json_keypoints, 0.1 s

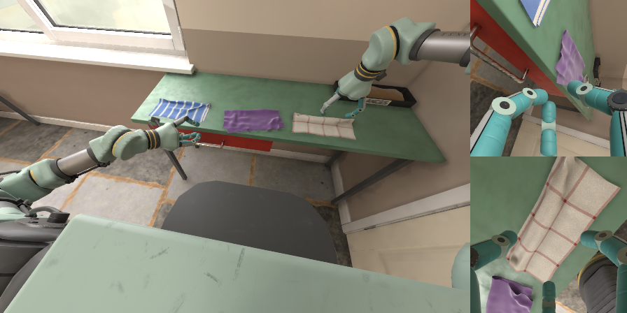R 639 -280 850, 21 -1 -98, -98 0 -21, 84, tips 0 -49 147, 43 25 147, -43 25 147. L 467 231 794, 69 -54 -48, 58 0 82, 20, tips 0 34 147, 9 -5 147, -9 -5 147. Base. Head 10 56. Camera 94 13 1243, 55 10 -83, 17 -98 0
{"right": {"points": [613.4, -279.5, 967.6, 689.1, -280.2, 861.1, 587.9, -280.4, 839.5], "thumb": [0.0, -49.5, 147.1], "index": [43.3, 25.1, 146.7], "middle": [-42.9, 25.2, 146.7]}, "left": {"points": [384.8, 295.9, 852.4, 478.6, 230.8, 810.4, 455.7, 230.7, 778.2], "thumb": [0.0, 33.6, 146.6], "index": [8.6, -4.9, 146.8], "middle": [-8.5, -4.9, 146.8]}, "base": [0.0, 0.0, 0.000], "head": [0.175, 0.978]}

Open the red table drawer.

{"right": {"points": [613.9, -279.5, 967.3, 689.9, -280.2, 860.8, 588.0, -280.4, 839.1], "thumb": [0.0, -49.7, 147.1], "index": [43.5, 25.4, 146.7], "middle": [-43.2, 25.5, 146.7]}, "left": {"points": [385.0, 296.2, 846.0, 482.1, 231.1, 808.8, 452.5, 231.0, 766.9], "thumb": [0.0, 28.6, 146.6], "index": [24.6, -13.9, 146.8], "middle": [-24.5, -13.9, 146.8]}, "base": [-0.2, 0.0, 0.000]}
